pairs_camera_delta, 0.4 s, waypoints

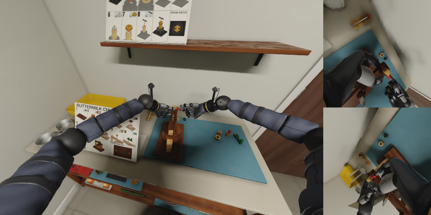R 129 2 665, -97 -9 23, 15 52 84, 14, tips 15 26 124, 15 67 125, 6 43 74, -10 40 66, -21 39 60. L 62 16 678, 92 16 36, 39 -26 -88, 30, tips 15 -24 124, 24 -69 125, 6 -70 125, -10 -40 66, -21 -39 59. Base. Camera 649, 0 -78 -63

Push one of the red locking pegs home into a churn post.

R: position x=+5 y=+2 z=-2 rotation rx=+0.0 ry=-0.5 rz=+0.0 grip=+1 thumb thumb_x=+0 thumb_y=+0 thumb_z=+0 index index_x=+0 index_y=+1 index_z=+1 middle middle_x=+0 middle_y=+0 middle_z=+0 ring ring_x=+0 ring_y=+0 ring_z=+0 little little_x=+0 little_y=+0 little_z=+0 | L: position x=-9 y=-2 z=+1 rotation rx=-0.1 ry=+0.6 rz=-0.2 grip=-1 thumb thumb_x=+0 thumb_y=+0 thumb_z=+0 index index_x=+0 index_y=+0 index_z=+0 middle middle_x=+0 middle_y=+1 middle_z=+0 ring ring_x=+0 ring_y=+0 ring_z=+0 little little_x=+0 little_y=+0 little_z=+0 | base forward=+0 left=+0 turn_left=+0.0
